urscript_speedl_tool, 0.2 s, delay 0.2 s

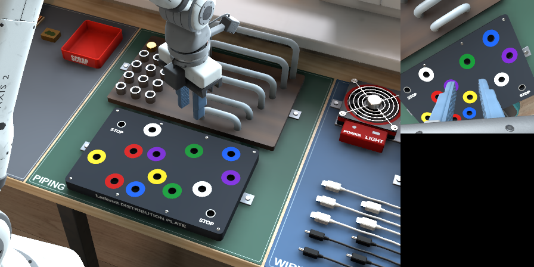R -23 801 788, 1 100 0, 68 -1 -73, 30. Camera 939, -1 74 67, 100 1 0

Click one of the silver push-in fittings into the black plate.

speedl(in_tool([0.025, -0.214, 0.073, -0.03, -0.02, 0.50]), a=5)
rq_move(185)
